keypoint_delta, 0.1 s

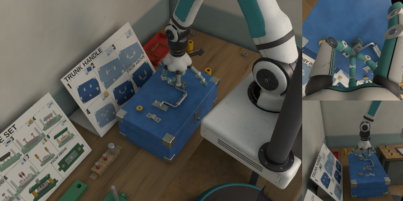R 52 1033 1006, 0 100 0, -58 0 -82, 17, tips 0 -16 132, 105 -34 135, 10 14 133, -9 13 132, -104 -34 136. Base. Camera 1213, -4 75 66, 100 5 0

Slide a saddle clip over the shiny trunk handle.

R500505499492500488509500512t500503498i501500500m499498499r501498499l500499500 B500500500
